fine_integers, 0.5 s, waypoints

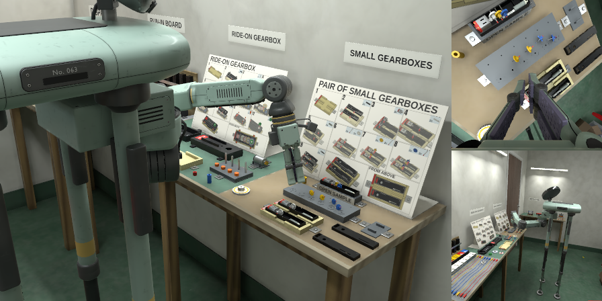R 630 -62 80, 1 -31 -95, -57 -78 25, 6. Base. Camera -261 -836 628, 59 71 -37, 77 -64 -1
62953,-6181,8017,27112,-8445,1428,615,0,0,0

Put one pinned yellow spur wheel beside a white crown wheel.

65397,-5025,8040,25789,-21,506,807,1,-20,1
